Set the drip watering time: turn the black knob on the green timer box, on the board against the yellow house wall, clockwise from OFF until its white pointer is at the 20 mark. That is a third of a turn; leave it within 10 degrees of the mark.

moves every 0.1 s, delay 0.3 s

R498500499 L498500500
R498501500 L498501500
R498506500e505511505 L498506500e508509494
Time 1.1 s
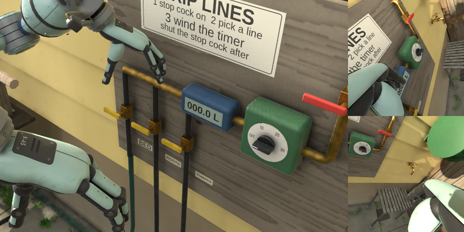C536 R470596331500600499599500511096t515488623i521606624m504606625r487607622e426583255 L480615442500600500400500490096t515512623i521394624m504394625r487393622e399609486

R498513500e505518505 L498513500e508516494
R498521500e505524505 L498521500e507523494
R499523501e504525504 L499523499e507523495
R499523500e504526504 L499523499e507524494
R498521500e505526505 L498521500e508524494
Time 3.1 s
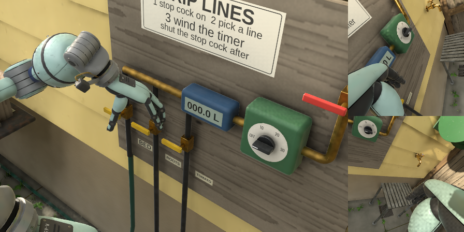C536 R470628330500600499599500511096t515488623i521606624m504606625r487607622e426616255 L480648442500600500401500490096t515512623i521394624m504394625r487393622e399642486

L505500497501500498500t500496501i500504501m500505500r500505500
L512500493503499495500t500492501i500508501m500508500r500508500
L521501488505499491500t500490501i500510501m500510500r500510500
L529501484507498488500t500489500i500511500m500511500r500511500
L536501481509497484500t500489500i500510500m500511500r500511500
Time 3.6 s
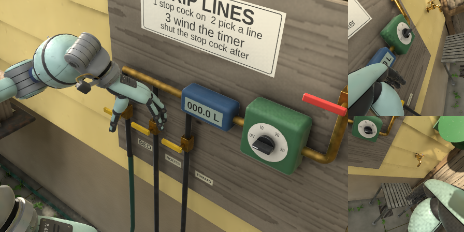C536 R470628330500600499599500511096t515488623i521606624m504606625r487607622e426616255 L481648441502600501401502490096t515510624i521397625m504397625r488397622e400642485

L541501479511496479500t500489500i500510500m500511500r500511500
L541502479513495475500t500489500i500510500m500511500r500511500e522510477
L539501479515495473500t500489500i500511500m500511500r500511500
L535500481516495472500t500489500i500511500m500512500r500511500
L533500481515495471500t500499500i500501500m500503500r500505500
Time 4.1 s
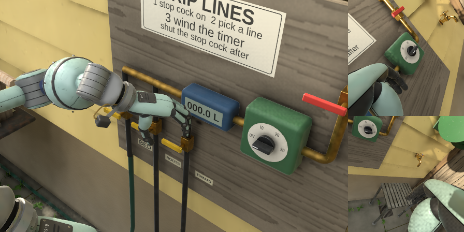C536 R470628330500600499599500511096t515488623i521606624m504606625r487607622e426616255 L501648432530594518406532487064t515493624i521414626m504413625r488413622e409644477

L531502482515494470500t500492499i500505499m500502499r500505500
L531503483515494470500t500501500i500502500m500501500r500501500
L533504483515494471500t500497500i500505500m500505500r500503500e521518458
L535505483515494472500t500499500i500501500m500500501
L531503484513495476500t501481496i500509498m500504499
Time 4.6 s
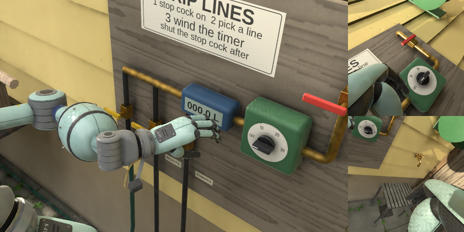C536 R470628330500600499599500511096t515488623i521606624m504606625r487607622e426616255 L522648423568558545437577494043t515482624i521424625m504424625r488425622e418652465

L526505485510496481500t500499500i500501500m500501500
L522502489508496485500t500496500i500503500m500503500
L515501492506497489500t499507502i500497501m500500501
L508499494504499492500
hold
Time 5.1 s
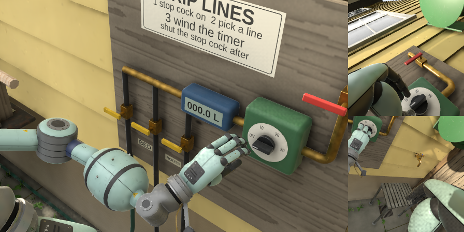C536 R470629330500600499599500511096t515488623i521606624m504606625r487607622e426616255 L539648416578517560473596508026t516471623i521432624m504428625r488427622e427659443

R498499501 Li500499500
Lt500501500
hold
hold
hold
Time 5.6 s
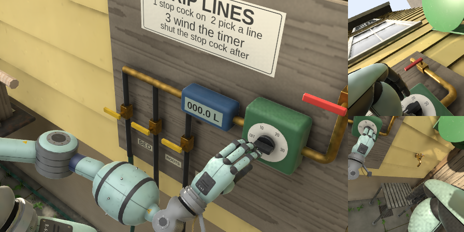C536 R470628330500600499599500511096t515488623i521606624m504606625r487607622e426616255 L544648413578504562484598513034t515478624i521429625m504428626r488427622e430660431

hold
L496498500
hold
hold
L498496502500498500500t500499500m500502499r500501500
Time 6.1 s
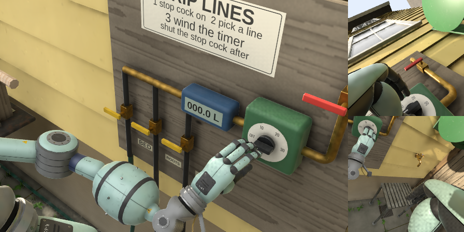C536 R470628330500600499599500511096t515488623i521606624m504606625r487607622e426616255 L544648413578504562484598513035t515478624i521428625m504428626r488427622e430660431

L500494506501497500500t501495499i500502500r500504500
L502493509501497499500t501484496i500508498m500505498
L503494511501497499500t500498500i500502500m500503500r500502500
L504496511t500499501i500503501m500504501r500504500
L503497511500499500500t499503502i500501501m500503501r500505500
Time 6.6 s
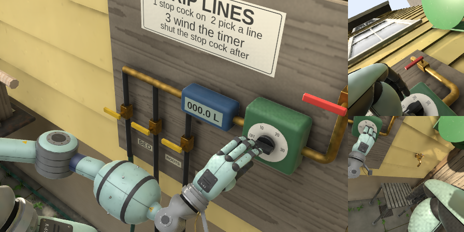C536 R470629330500600499599500511096t515488623i521606624m504606625r487607622e426616255 L545647415576504565484598514031t515476624i521429625m504429625r488430622e430659430

L501498509t500498500i500504500m500504500r500505500
L498498506t500496500i500506500m500505500r500505500
Lt500496500m500505500r500505500
Li500505500m500505500r500505500
Lt500497500i500506500m500505500r500505500
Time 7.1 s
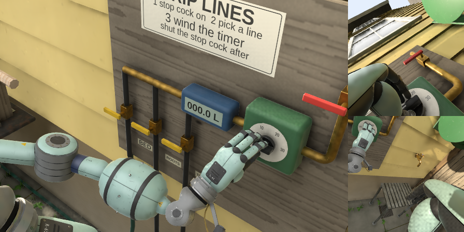C536 R470629330500600499599500511096t515488623i521606624m504606625r487607622e426616255 L549646420574503567484598513021t515471624i521435625m504435625r488436622e431658426

Lt500496500i500506500m500505500r500505500
Lt500496500i500501500m500505500r500505500
Lt500501500m500505500r500505500
Lt500497499i500505498m500501499r500505500
Lt502482493i499515495m500505497r500504500
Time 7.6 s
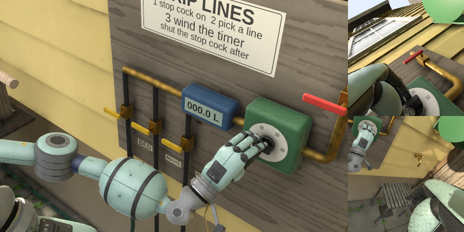C536 R470628330500600499599500511096t515488623i521606624m504606625r487607622e426616255 L549646421574503567484598513010t515467624i521441626m504443625r488443622e431658426

Lt504467486i499522492m500509495
Lt505461480i498526488m501512494
L495499500501500501500t504463480
L496499499504500505500
L497499499507499509500
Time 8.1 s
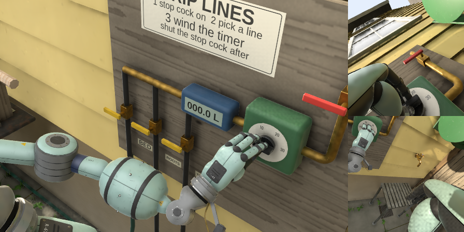C536 R470628330500600499599500511096t515488623i521606624m504606625r487607622e426616255 L549646421574503567484598513006t516464624i524442626m504444625r488449622e431658426

L498498499513498515500t505464481i497526488
L498498499519497522500
L499498498524497527500e501485513
L500498498527497530500
L501499498528497531500
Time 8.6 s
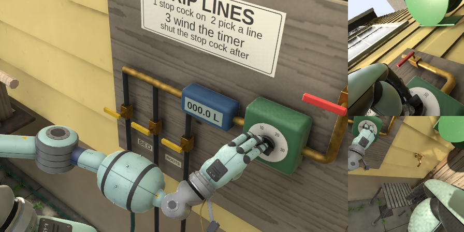C536 R470628330500600499599500511096t515488623i521606624m504606625r487607622e426616255 L549646421572505569468591527006t516464624i522442626m505444625r488450622e431657432

L501500498529497530500
L501500498530498530500e504475492
L501501499530498530500
L500501499529499530500t502463480i498527487
L499502499529500530500
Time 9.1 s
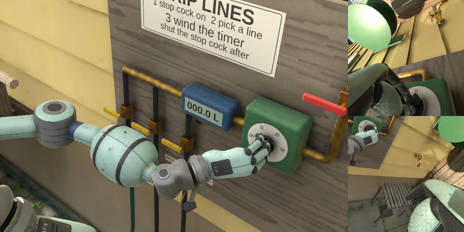C536 R470628330500600499599500511096t515488623i521606624m504606625r487607622e426616255 L550645420565504576429539559005t517464624i522441626m505445625r488450622e429647443

L499502500530500530500
L498502500529501530500
L497502500526501528500
L497502500523501524500
L496501500517501518500t500463480m500509495
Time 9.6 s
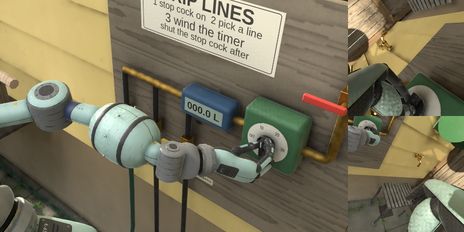C536 R470628330500600499599500511096t515488623i521606624m504606625r487607622e426616255 L550645420565496576428463559005t518464624i520441626m505446625r488450622e429631439

L495501501512501513500
L495501501506501507500
hold
hold
L495501501504501502500
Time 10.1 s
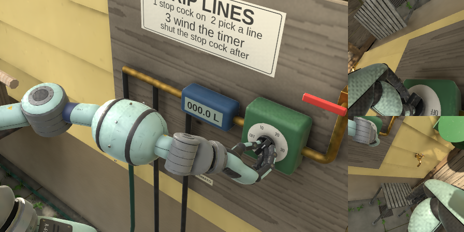C536 R470629330500600499599500511096t515488623i521606624m504606625r487607622e426616255 L551646419568495573449425542005t518464624i520441626m505446625r488450622e431626428

L495501501507502505500
L495501501509503506500t499464481
L495501501508503505500
L495501501505502503500
hold
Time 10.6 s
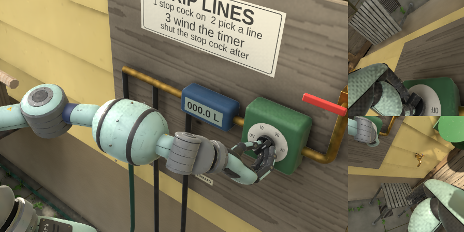C536 R470628330500600499599500511096t515488623i521606624m504606625r487607622e426616255 L551646419571494571455419538005t518464624i520441626m505446625r488450622e431626427

hold
L494501499t498472487i500521491m500507496
L493501498t499490497i500507498m500502499
L493501498t500501500i499500500m500499500
L490500496i498499500r500499500
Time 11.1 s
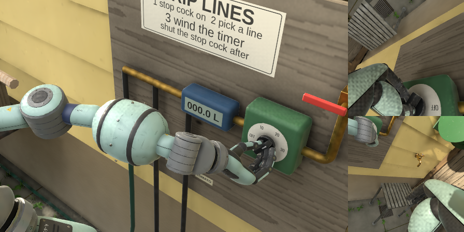C536 R470628330500600499599500511096t515488623i521606624m504606625r487607622e426616255 L551646419572493569459416534005t518464624i520441626m505446625r488450622e431626427

L485499487i499498500m500499500r500498500e501502489
L479498479t500499500
L475498473t499502500i500497500m500496500r500495500
L474499471t499506500i500495499m500492500r500492499
L477499473500500500500t498508500i501493499m499489500r500487500
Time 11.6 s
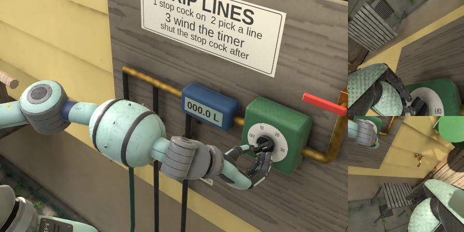C536 R470628331500600499599500511096t515488623i521606624m504606625r487607622e426616255 L547646415573492568459416534008t518466624i520440626m505445625r488448622e431624428

L481499479t498510500i501491499m499488500r500485500
L488499489t499511500i501490500m499488500
Lt499511500i500489500m500488500r500488500
Lt500512500i500489500m500489500r500487500
Lt500512500i500489500m500489500r500486500
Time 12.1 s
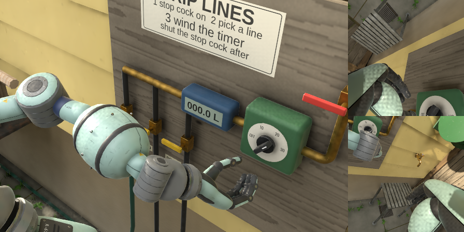C536 R470629330500600499599500511096t515488623i521606624m504606625r487607622e426616255 L536646402573492568459415534028t516475624i521431625m504432625r488433622e430620429

Li500492500m500492500r500489500
Li500495500r500494500
hold
L497499500
hold
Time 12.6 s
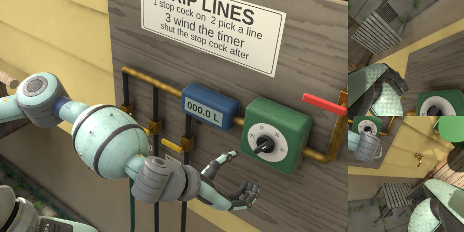C536 R470629330500600499599500511096t515488623i521606624m504606625r487607622e426616255 L536646402573492568459416534060t515491624i521416625m504416625r488415622e430620429

hold
hold
hold
hold
hold
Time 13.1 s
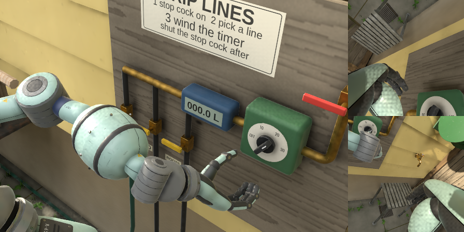C536 R470629330500600499599500511096t515488623i521606624m504606625r487607622e426616255 L536646402573492568459416534062t515492624i521415625m504415625r487414622e430620429

hold
hold
hold
hold
hold
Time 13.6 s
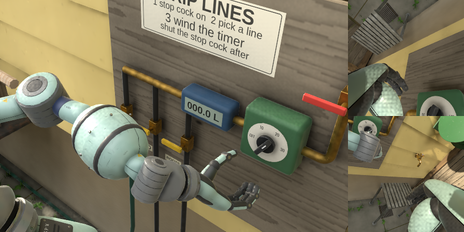C536 R470629330500600499599500511096t515488623i521606624m504606625r487607622e426616255 L536646402573492568459416534062t515492624i521415625m504415625r487414622e430620429

hold
hold
hold
hold
hold
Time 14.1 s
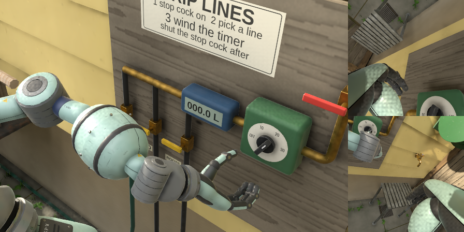C536 R470629330500600499599500511096t515488623i521606624m504606625r487607622e426616255 L536646402573492568459416534062t515492624i521415625m504415625r487414622e430620429

hold
hold
hold
hold
hold
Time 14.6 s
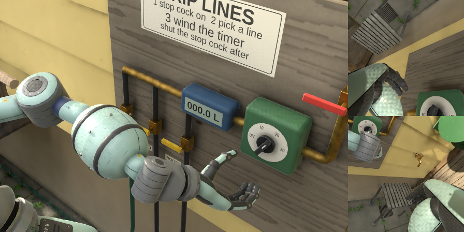C536 R470629330500600499599500511096t515488623i521606624m504606625r487607622e426616255 L536646402573492568459416534062t515492624i521415625m504415625r487414622e430620429

done
